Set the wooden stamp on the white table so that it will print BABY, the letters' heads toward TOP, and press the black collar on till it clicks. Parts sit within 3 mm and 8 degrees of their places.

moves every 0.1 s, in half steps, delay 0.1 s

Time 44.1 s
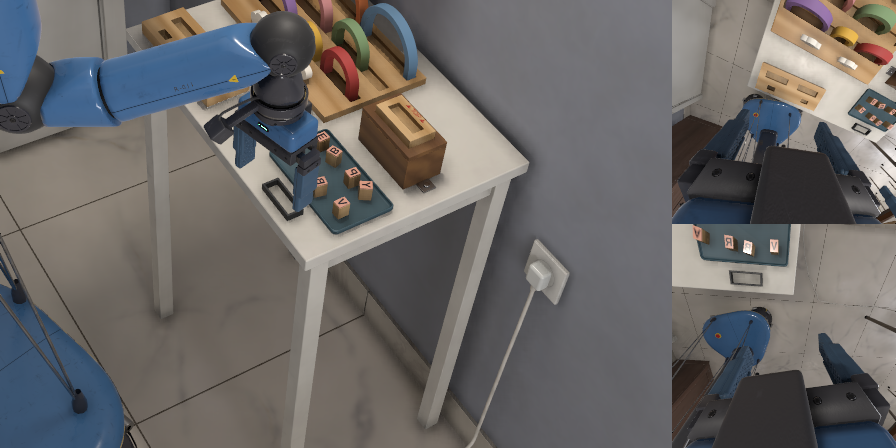C549 R504770502500600500574500433094e427733498 L467751611500600500574500433094e394716587

hold
B503500500
B509500500
B517500499
B524500499
B528499499
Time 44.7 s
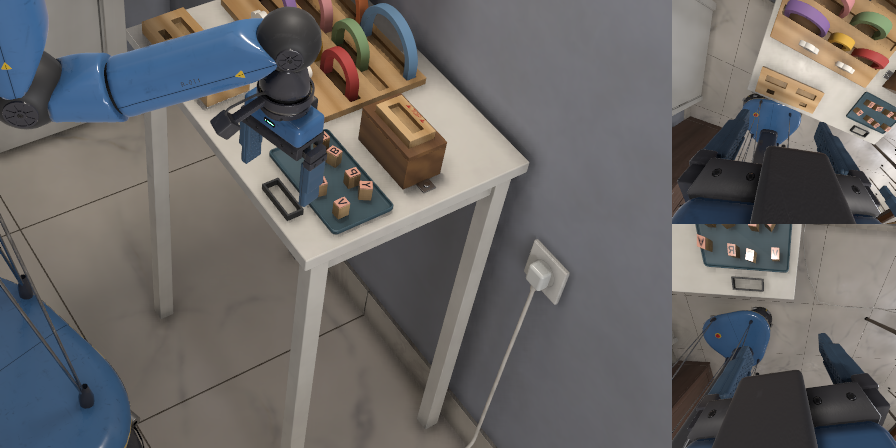C549 R508769506500600500574500432094e432733503 L471751615500600500574500433094e399716592

B529499499
B526500499
B520500499
B513500499
hold
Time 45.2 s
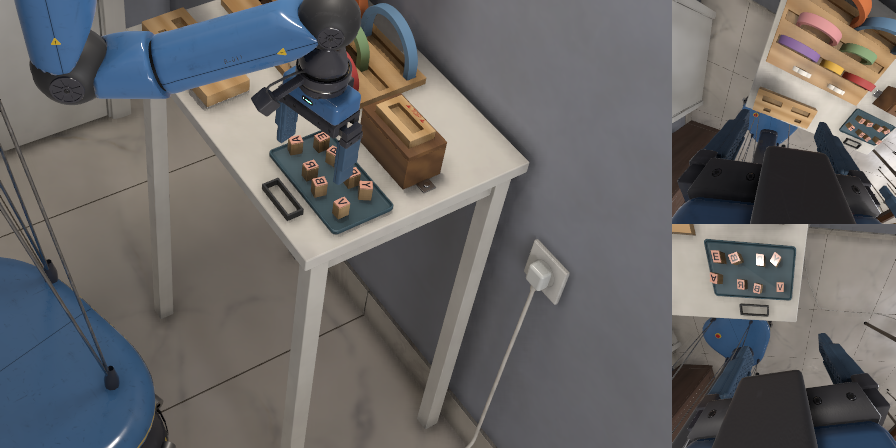C549 R518770516500600500574500432094e440733511 L481752625500600500574500432094e407716600

hold
hold
hold
hold
R503502503500498500460
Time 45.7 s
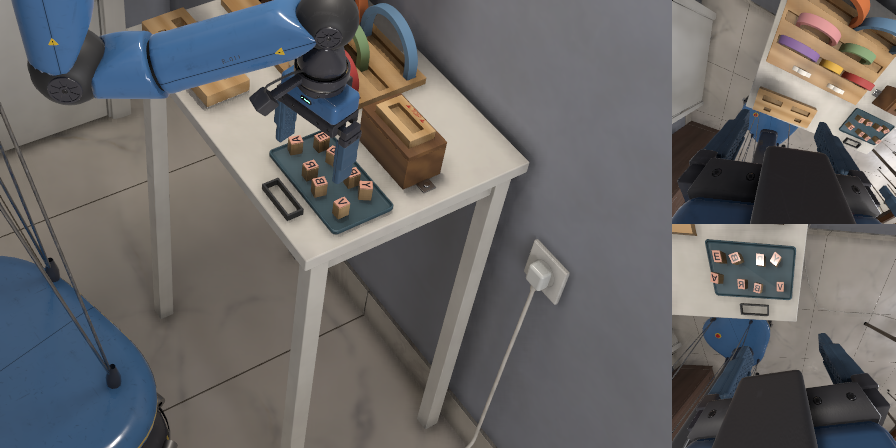C549 R517770516500600500574500432094e441733512 L480751624500600500574500432094e408716601

R508510508500494500460
R513520515500488500460
R526536529500474500500
R538550542500462500460
R546562550500458500460
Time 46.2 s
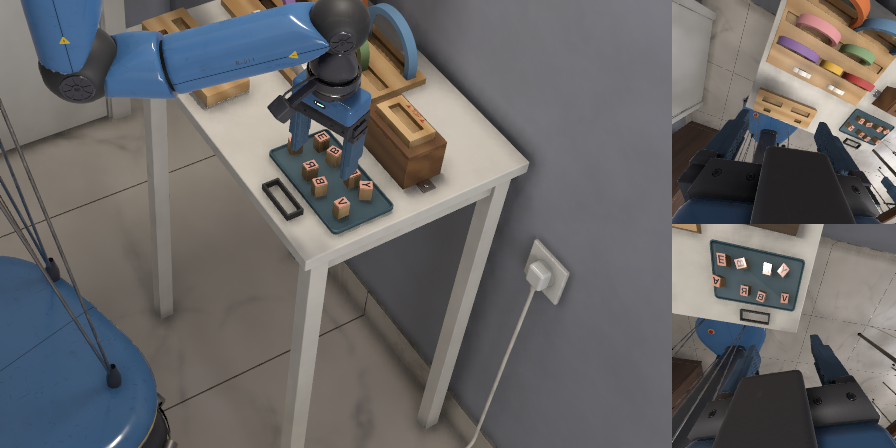C549 R522776521499600500583500444065e443733513 L480751624500600500574500432094e408716601

R549566553500456498472
R547564552500456498500
R544560549500458498500
R538550540502464499500 L498498500
R530538532502472500500
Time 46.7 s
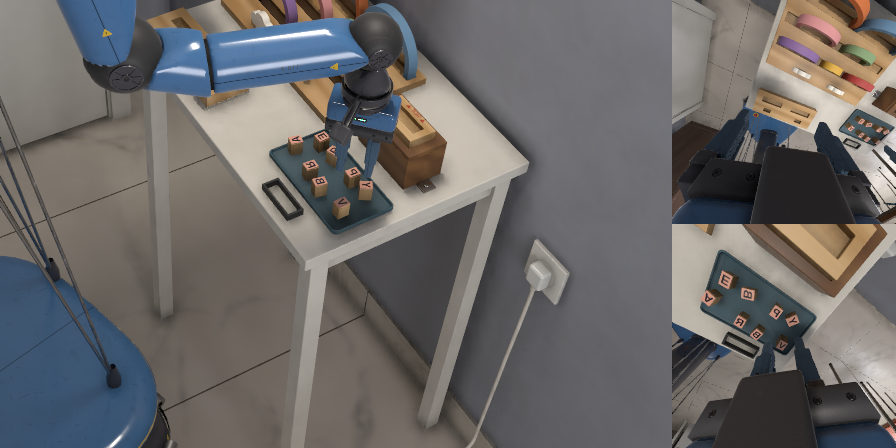C549 R535794534500600499598500482030e456731516 L481751625500600500574500432094e408716601

R520524521500480500500
R511514513500488498500
R505506505
hold
R500500500
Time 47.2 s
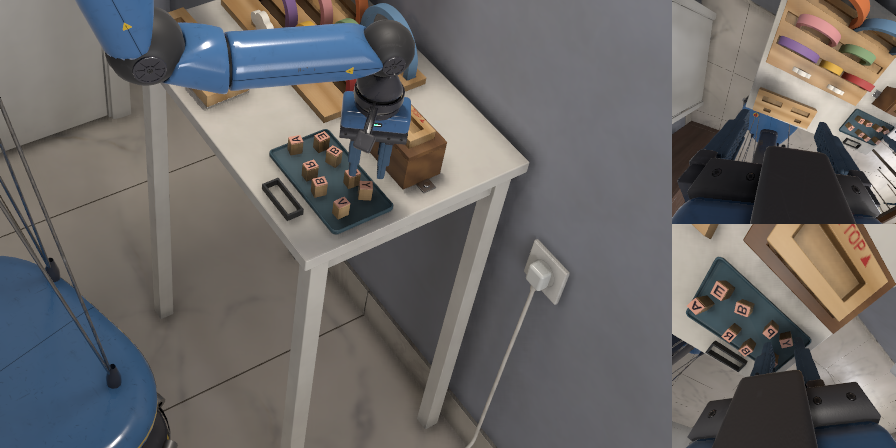C549 R539799539500600500600500495030e462729519 L481751625500600500574500432094e408716601

hold
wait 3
R500508490500494500500
R502518482500490500500
R502526482500492500500
R501528486500494500500
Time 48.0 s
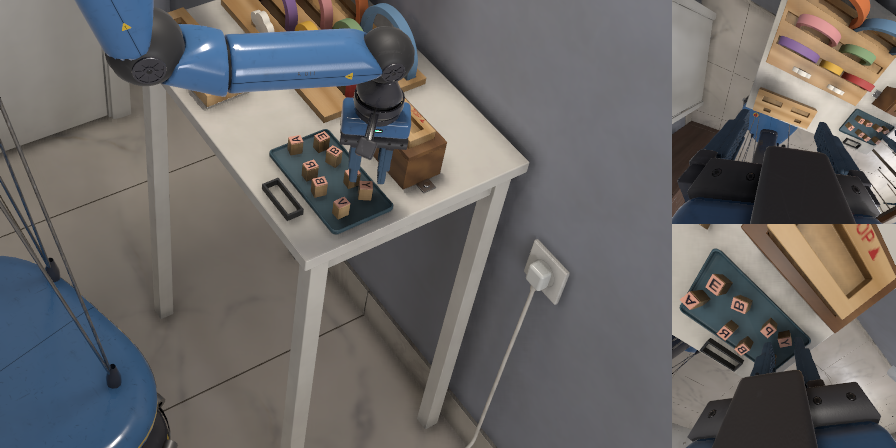C549 R539801537500600500600500498030e462729518 L481751625500600500574500432094e408716601

R500526492500496500500
R500518498
R500508500
R500502500
hold
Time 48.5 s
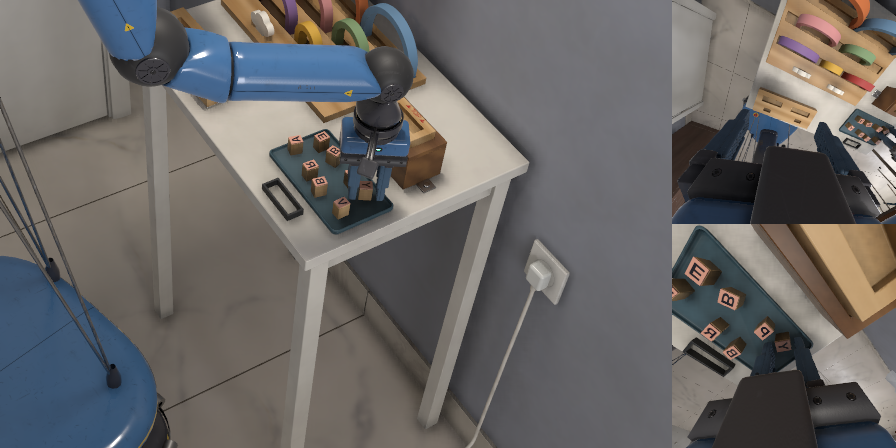C549 R539807535500600500600500501030e464729518 L481751625500600500574500432094e408716601

R500500500500500500470
hold
hold
hold
hold
hold
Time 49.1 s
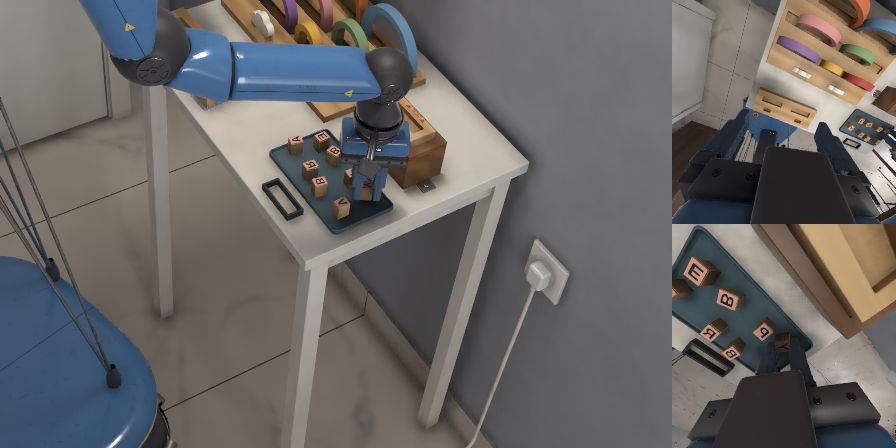C549 R539807535500600500600500501019e464728518 L481751625500600500574500432094e408716601

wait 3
R498482500
R498460500
R501432502500498500500
R503408507500496500500
R511402525500484500500
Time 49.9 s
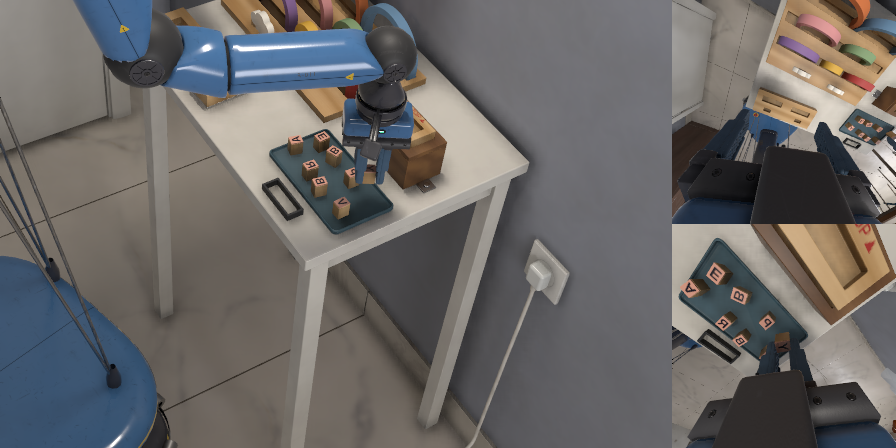C549 R540796535500600500600500502019e462729518 L481751625500600500574500432094e408716601

R519412550500470502500
R530444575500458502500
R538474591500448500500
R535492586500450500500
R529498570500460500500
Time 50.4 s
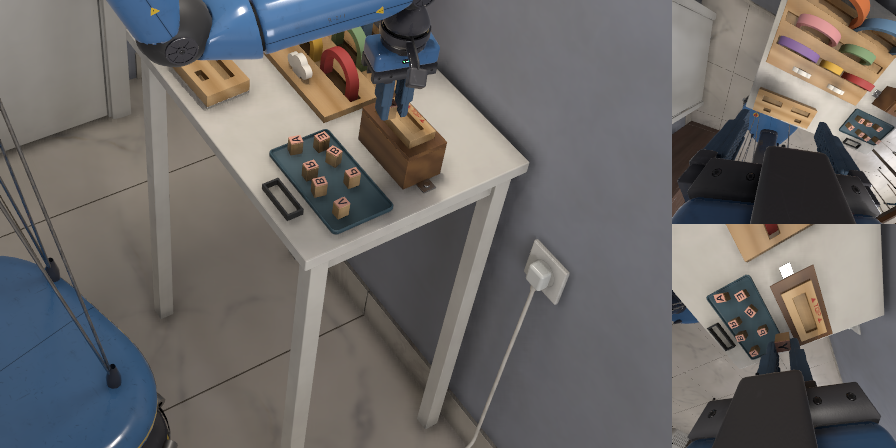C549 R547779553500600500593500538019e470725524 L481751625500600500574500432094e408716601

R520500548502472500500
R510498527502482500500
R504498511
R501498502500498498500
hold
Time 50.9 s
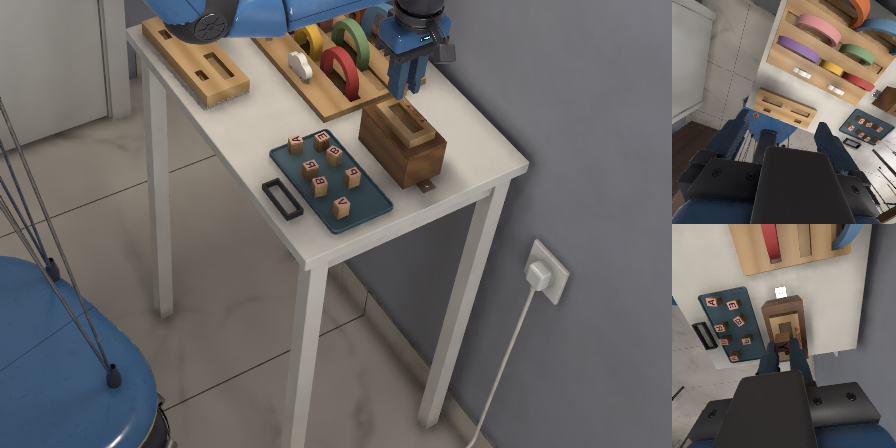C549 R551780562500600500584500555019e478721530 L481751625500600500574500432094e408716601

hold
hold
R498500500
hold
hold
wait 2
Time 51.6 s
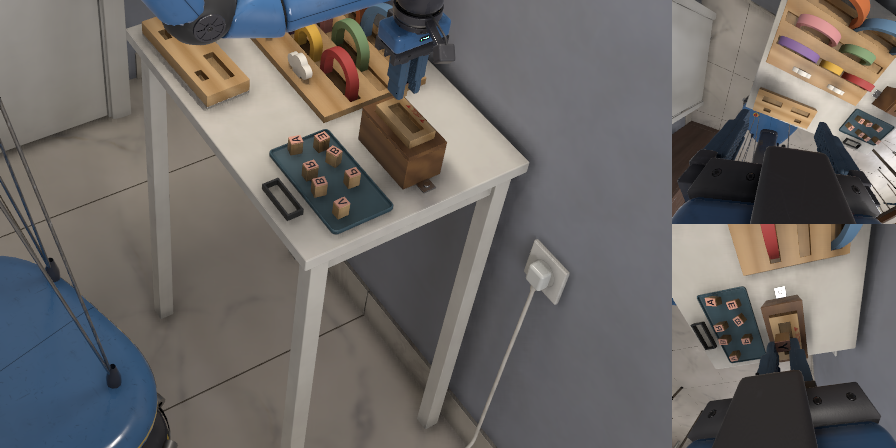C549 R551780562500600500584500555019e477721530 L481751625500600500574500432094e408716601

R503508503
R505518505
R503518505
R501516502
R500518502
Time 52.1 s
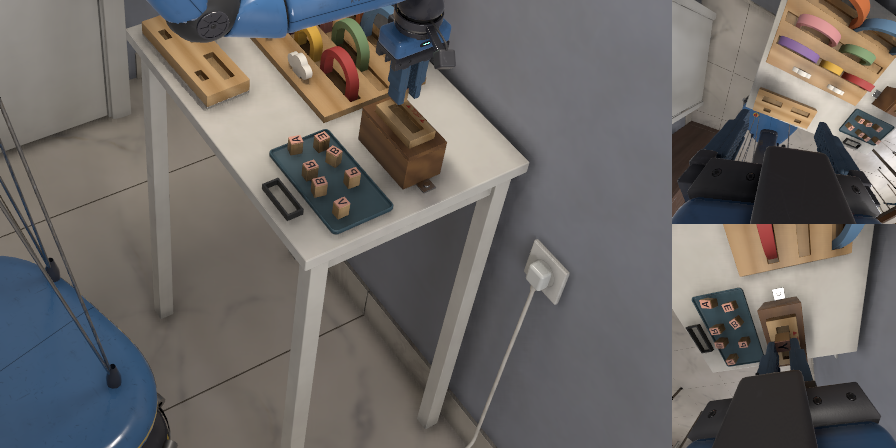C549 R551783563500600500584500555019e478721531 L481751625500600500574500432094e408716601

R498518501
R498516500
R500514500
R500512500
R500510500
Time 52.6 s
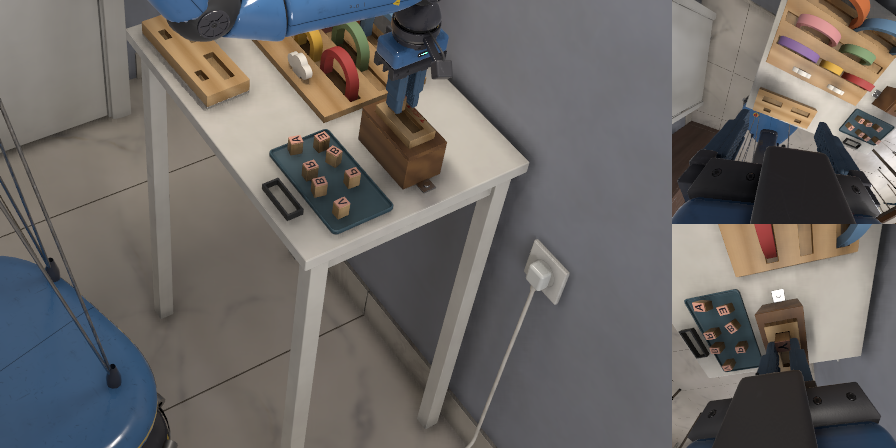C549 R551788563500600500584500555019e478720531 L481751625500600500574500432094e408716601

R498506501
R497502503
R498502501
hold
hold
R500500500500500500510
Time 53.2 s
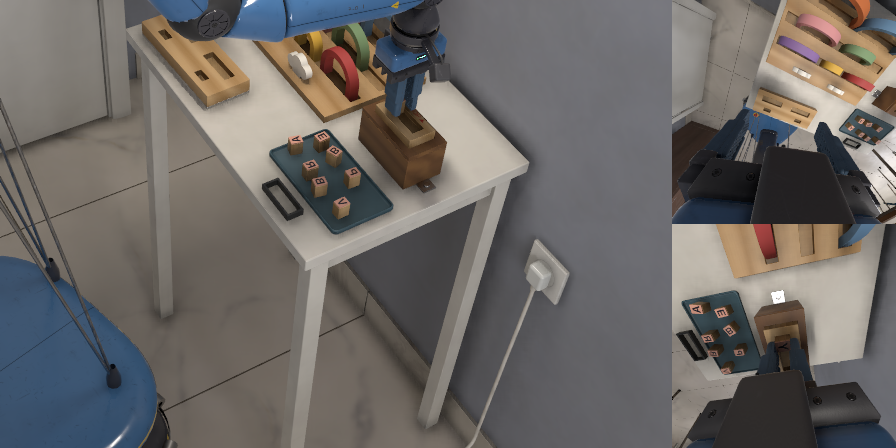C549 R551789564500600500584500555019e478720531 L481751625500600500574500432094e408716601

R500500500500500500507
hold
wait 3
R498498500
R498486500
R498472500500502500500
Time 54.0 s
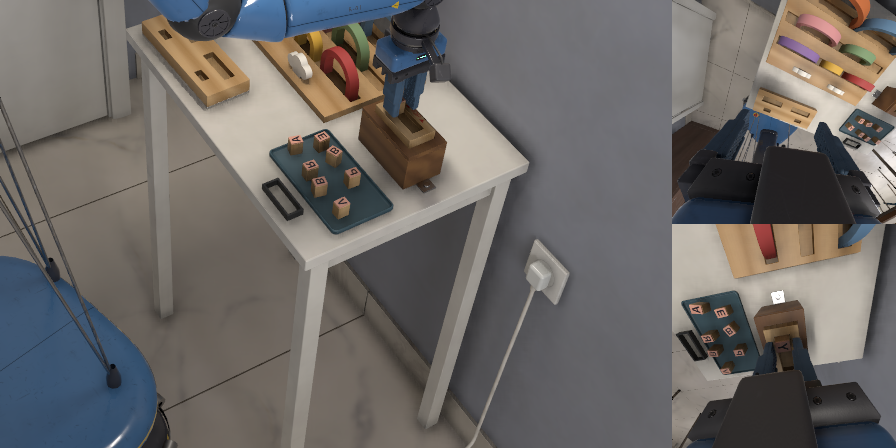C549 R551789564500600500584500555026e478720531 L481751625500600500574500432094e408716601

R491468496500516500500
R478474491500532500500
R464484486500554500500
R453494481500572502500
R447498480500578502500
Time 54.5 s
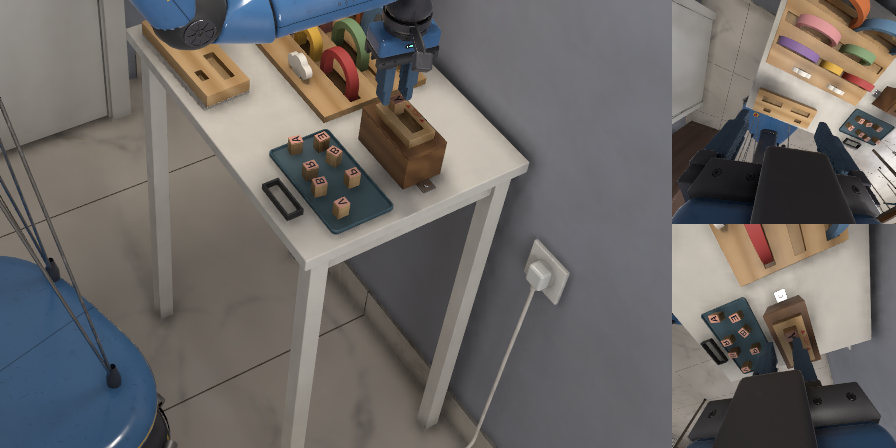C549 R546783562500600500595500532026e473723529 L481751625500600500574500432094e408716601

R447500480500580500500
R449504480500580500500
R453512481500574500500
R462530485500558500500
R472546487500542500500
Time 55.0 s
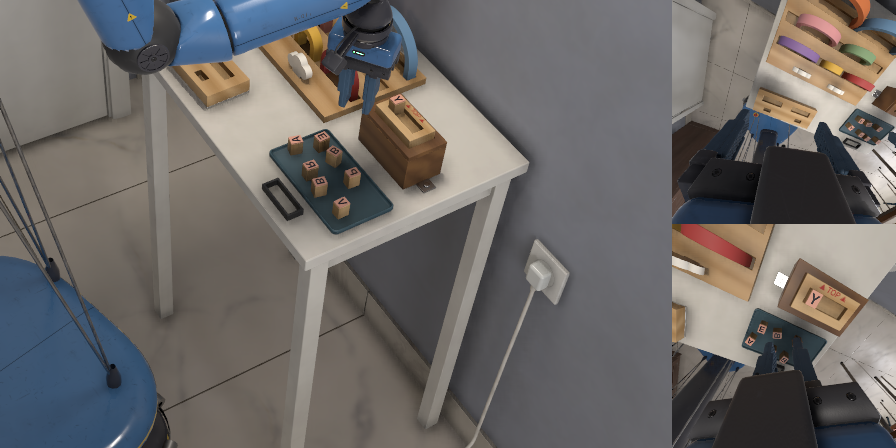C549 R531785556500600500589500454026e458730522 L480751625500600500574500432094e408716601

R483556492500526502500
R493556496500512502500
R498542500
R500526500
R500510500
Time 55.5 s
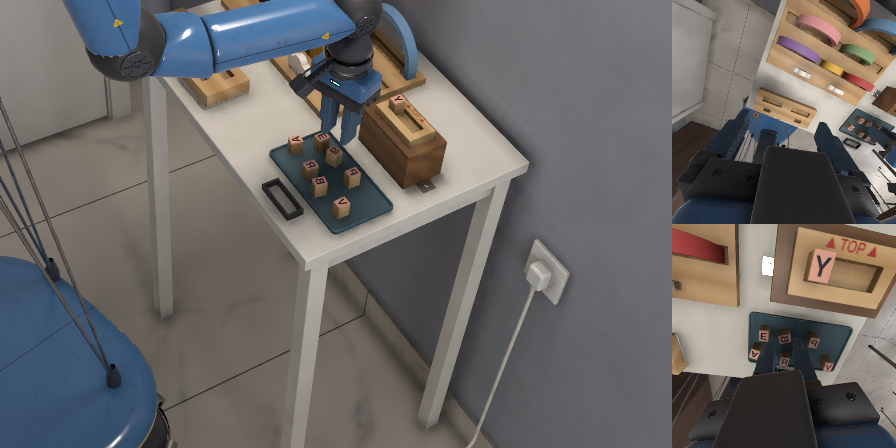C549 R528797555499600499580500440026e456730521 L481751625500600500574500432094e408716601

hold
hold
hold
R500500500
hold
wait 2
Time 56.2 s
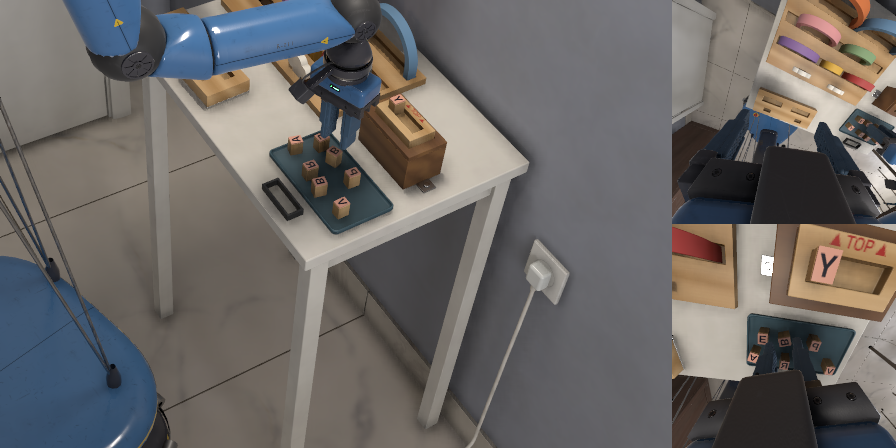C549 R528799555500600500580500440026e456730521 L481751625500600500574500432094e408716601

R495510495
R491520488
R489526485
R493528488
R493526494
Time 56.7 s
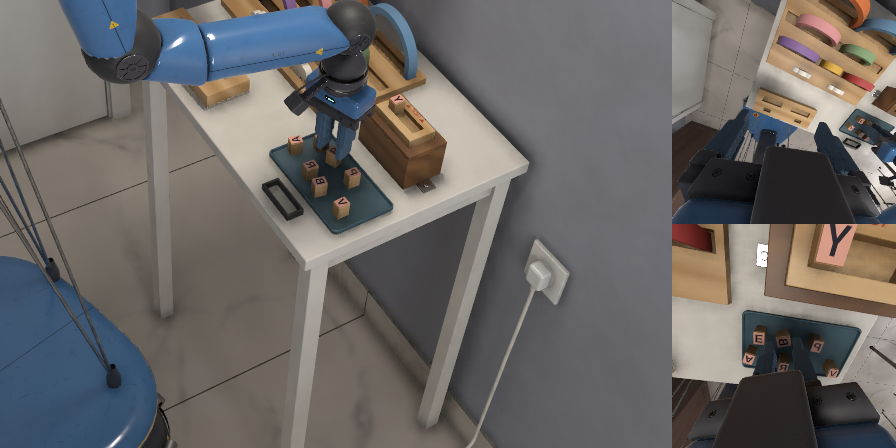C549 R526803552499600500580500440026e455731521 L481751625500600500574500432094e408716601

R498520500
R500510500
R500502500
hold
R498500500500500500474
hold
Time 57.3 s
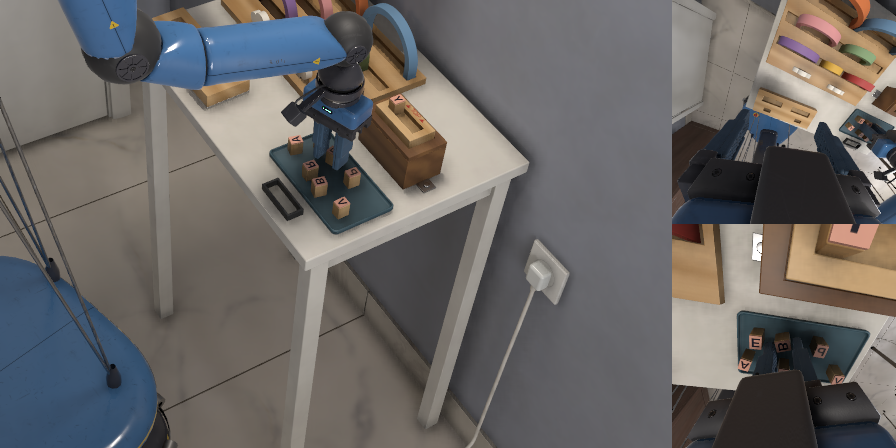C549 R526807552500600500580500440026e455731520 L481751625500600500574500432094e408716601

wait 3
R500500500
hold
hold
R500484500
R500466500
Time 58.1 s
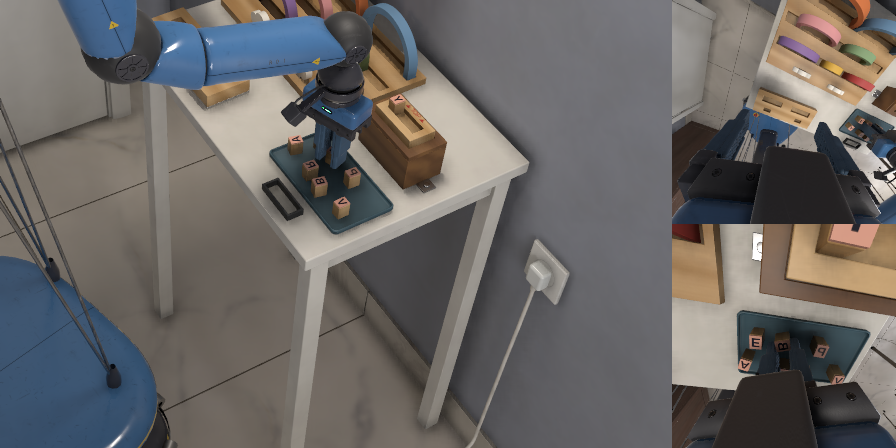C549 R526807552500600500580500440019e455731520 L481751625500600500574500432094e408716601

R500438500
R502414500500496500500
R512406503500484500500
R523412507500470500500
R539434511500452500500
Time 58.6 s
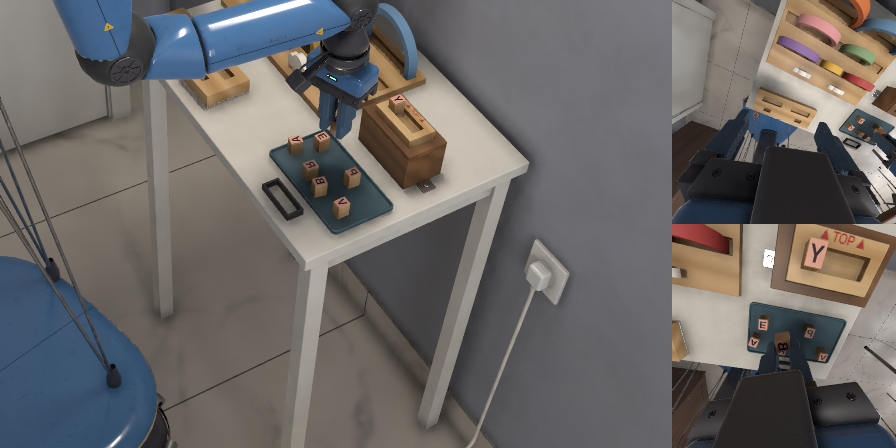C549 R527789552500600500583500445019e454731520 L480751625500600500574500432094e408716601

R554460515500436502500
R562484516500426502500
R562496516500422500500
R560498516500422498500
R558500516500428498500
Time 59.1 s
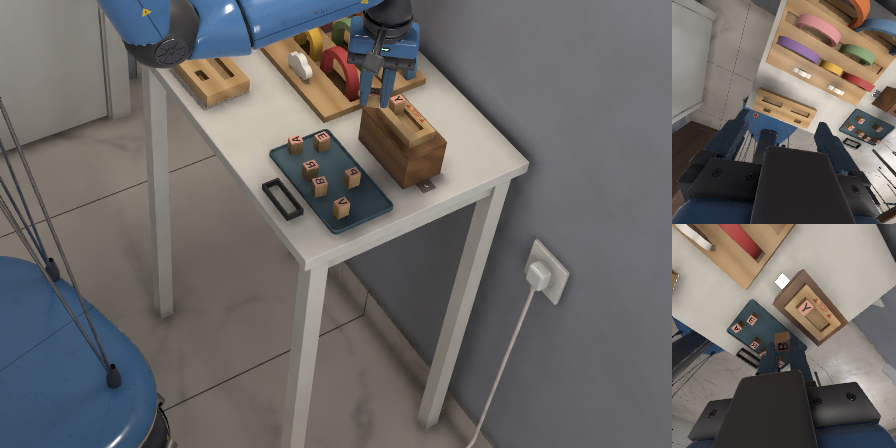C549 R543779557499600500599501510019e471725527 L481751625500600500574500432094e408716601

R548502513500438498500
R537504511500452498500
R523510507500470500500
R511512505500484500500
R504506501
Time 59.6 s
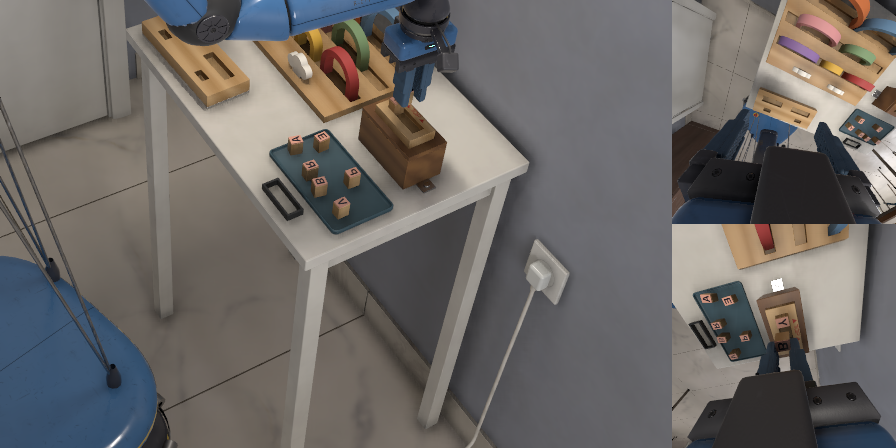C549 R553781559499600500585501552019e479720530 L481751625500600500574500432094e408716601

hold
R498500500500500500500
hold
hold
hold
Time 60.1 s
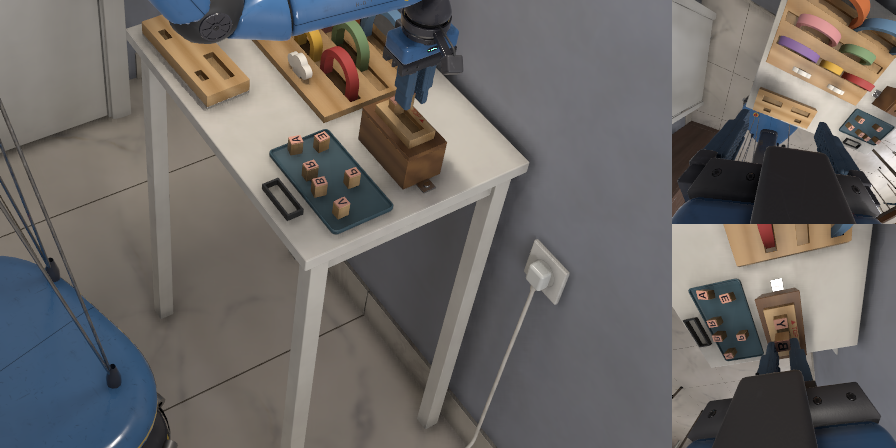C549 R554782560500600500584500555019e480720530 L481751625500600500574500432094e408716601

hold
R500508500500498500500
R500516502
R500518502
R498518501
R498516501
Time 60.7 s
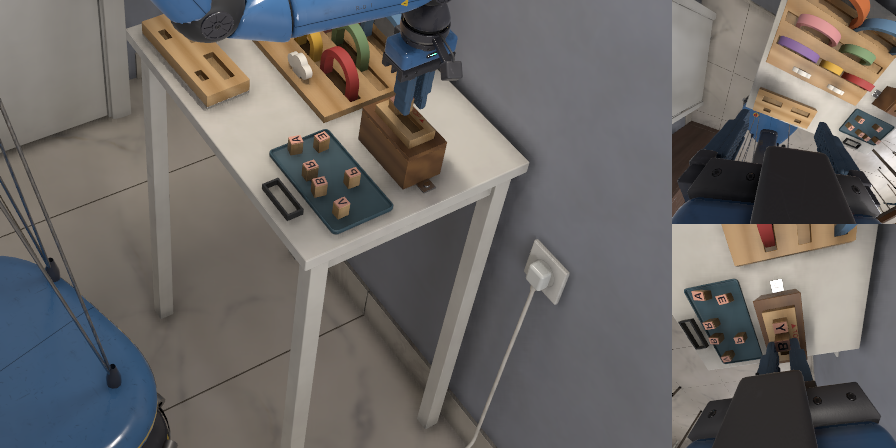C549 R553786560500600500583501555019e480720530 L481751625500600500574500432094e408716601

R500514500
R500512500
R500510500
R498508501
hold
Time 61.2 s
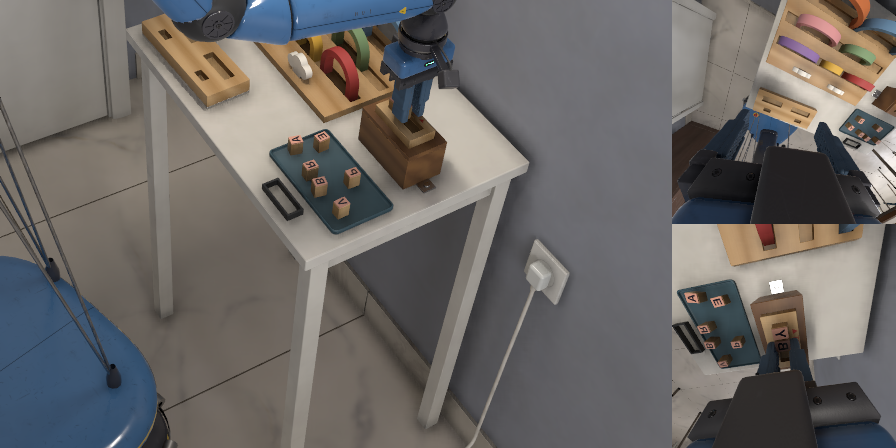C549 R553789560500600500583500555019e480720530 L481751625500600500574500432094e408716601

R498500501
R500502502
hold
hold
hold
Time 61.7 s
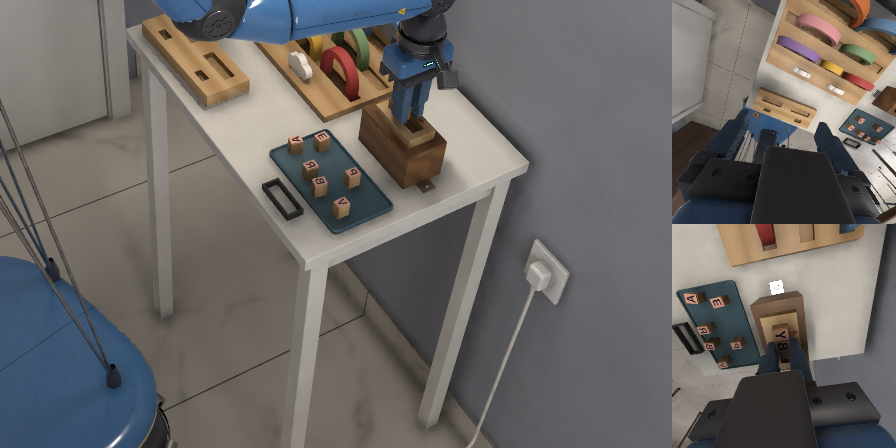C549 R553789560500600499583500555019e480719530 L481751624500600500574500432094e408716601

R500502502500500500510
hold
hold
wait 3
R500496500
R499484498
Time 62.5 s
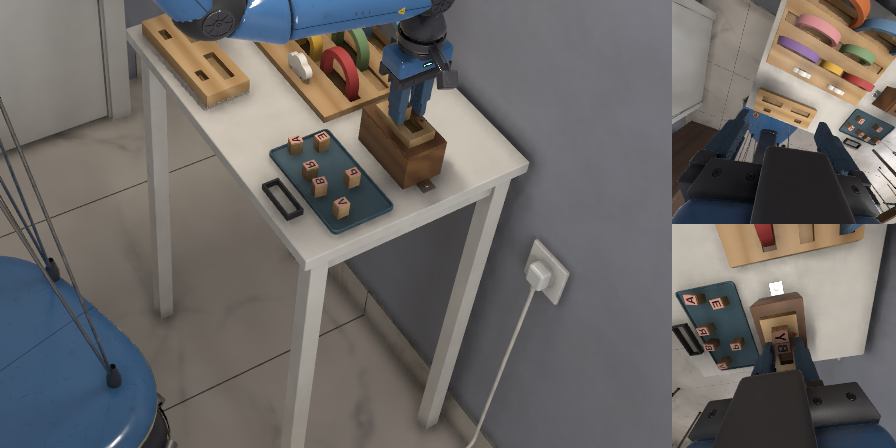C549 R553790561500600499583500555029e480720531 L481751625500600500574500432094e408716601

R496474499
R482472500500502500500
R463474502500506500500
R436482504500512500500
R411490504500516500500
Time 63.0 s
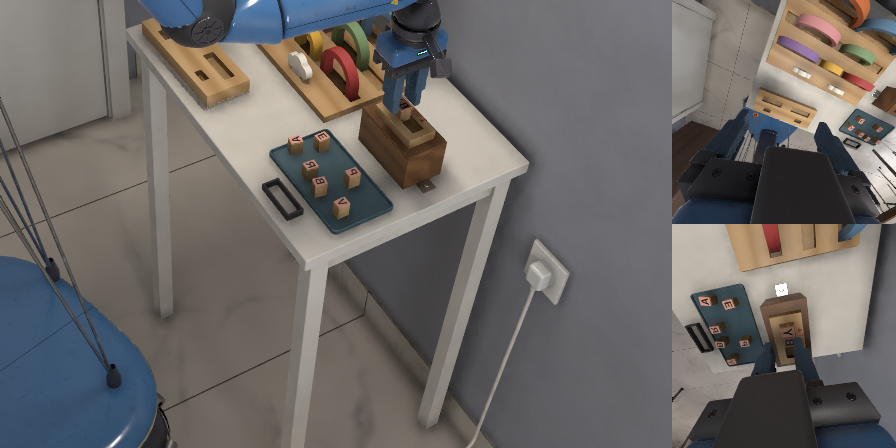C549 R549784561500600500585500553029e475722529 L481751625500600500574500432094e408716601

R399496503500518500500
R396500505501518502500
R403510504501516502500
R413522504500516502500
R431534505500512500500
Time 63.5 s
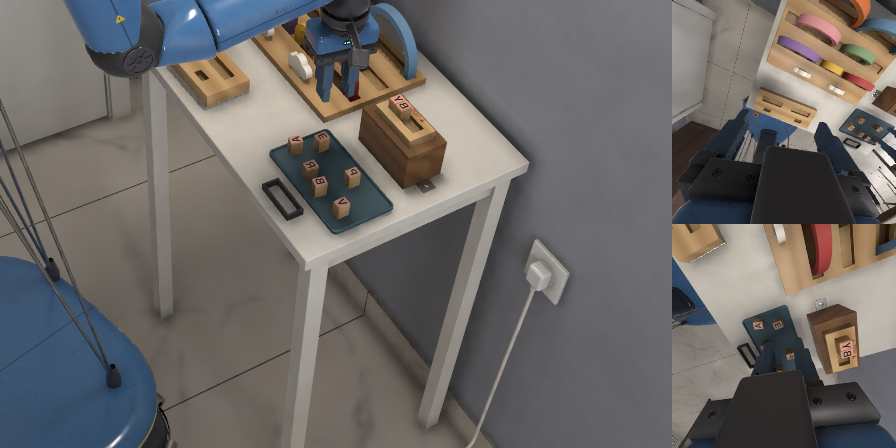C549 R523783562500600500592500539029e454731522 L480751625500600500574500432094e408716601

R452544503500508500500
R471550501
R486550499500502502500
R494540499
R498524500
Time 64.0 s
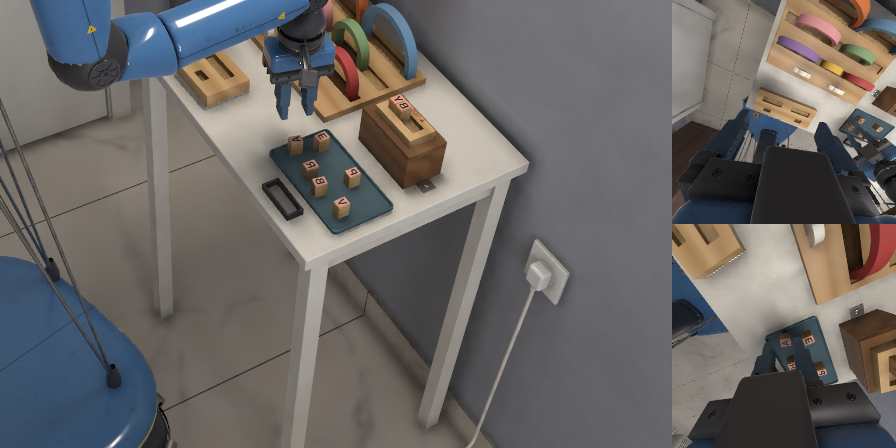C549 R511795562500600499595500532029e445732518 L480751625500600500574500432094e408716601

R500510500
hold
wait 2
R500500500
hold
hold
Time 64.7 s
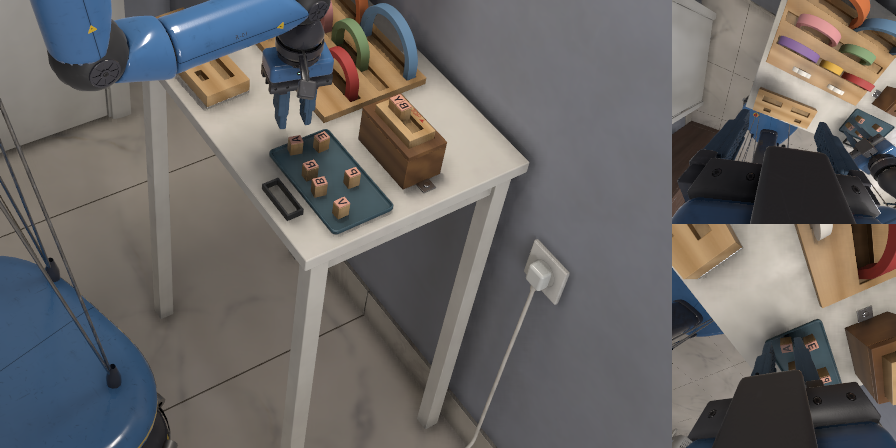C549 R511799562500600500595500532029e445732518 L481751625500600500574500432094e408716601

hold
R501510494
R505522489
R505528489
R504528493
R501524496
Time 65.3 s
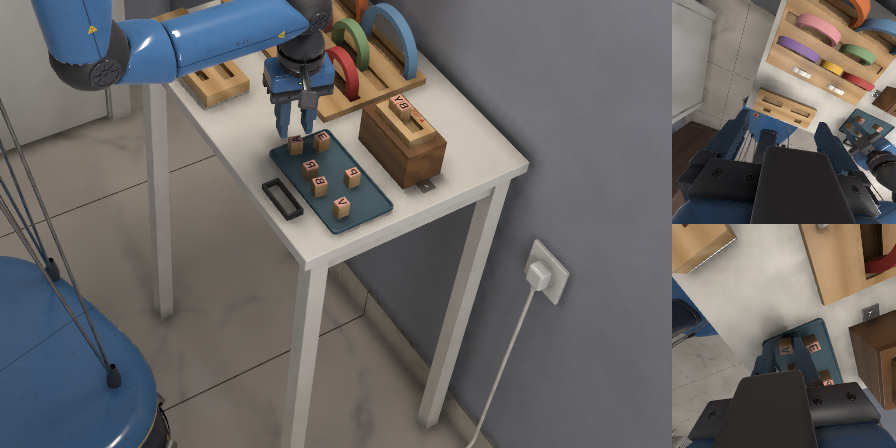C549 R512803561499600500595501532029e445732518 L481751625500600500574500432094e408716601

R499518498
R500510500
hold
hold
R498498500500500500471
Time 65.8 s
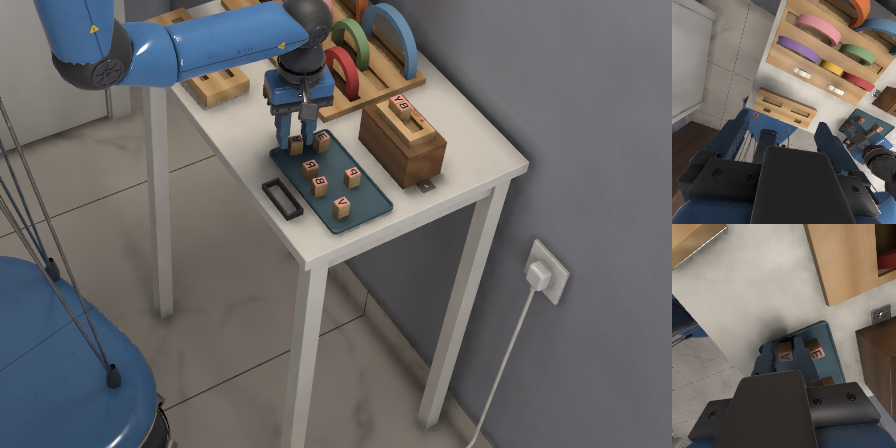C549 R512807560500600500595500532029e446732518 L481751625500600500574500432094e408716601

R498500500
hold
hold
hold
hold
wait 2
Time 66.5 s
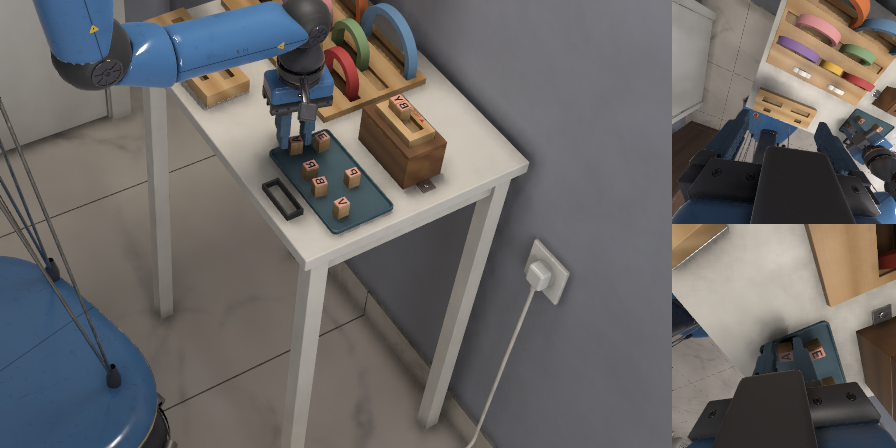C549 R512807560500600500595501532019e446732518 L481751625500600500574500432094e408716601

hold
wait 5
R498482500
R500462500
R500434500500502500500
R502412499500506500500
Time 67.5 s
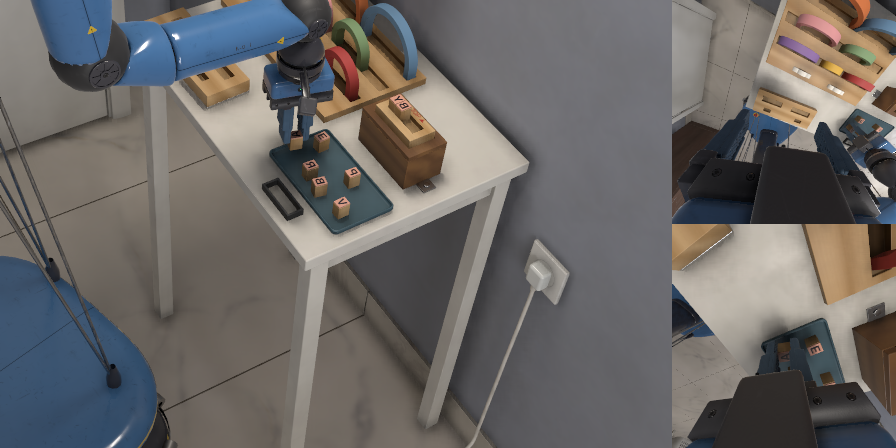C549 R512803560500600500595500532019e445732518 L481751625500600500574500432094e408716601

R509408498500518500500
R519414498500536500500
R531438497500556502500
R540464497500572502500
R544486496500580500500
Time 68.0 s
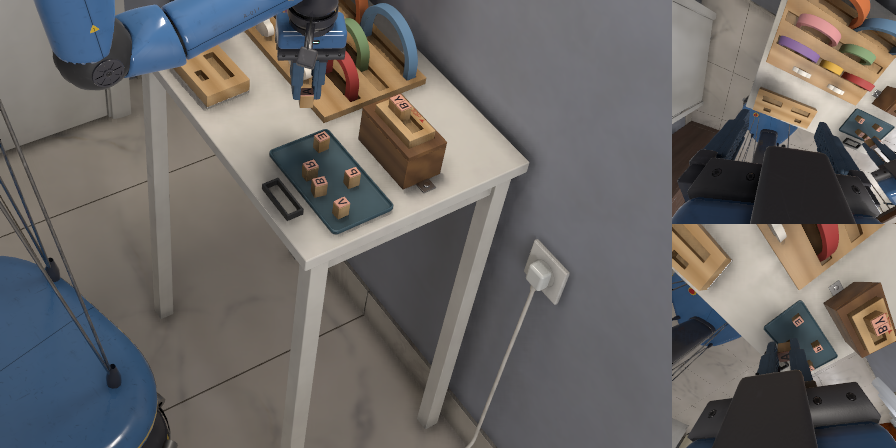C549 R516781560500600500600500505019e448732519 L480751625500600500574500432094e408716601

R544496496500582500500
R542498495500582500500
R542498495500582500500
R544500496500582500500
R544500496500582500500
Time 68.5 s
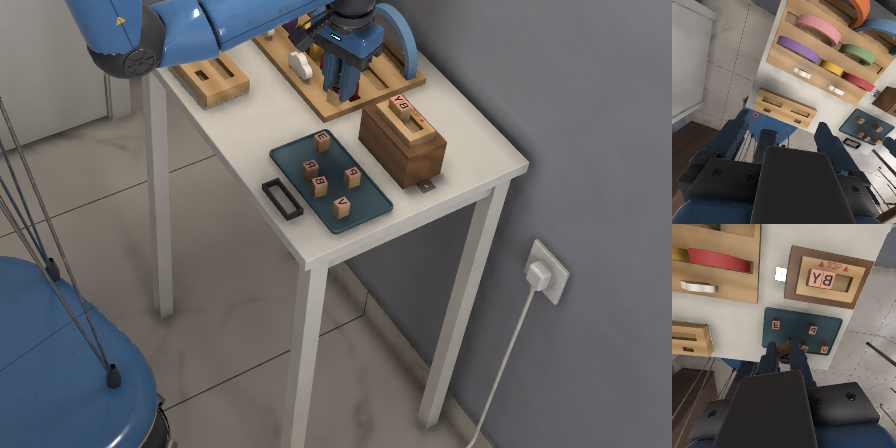C549 R528779559500600500574500433019e457730523 L481751625500600500574500432094e408716601

R544498496500582500500
R542498497499582498500
R542500495499584498500
R542500495500584500500
R544498498502582500500
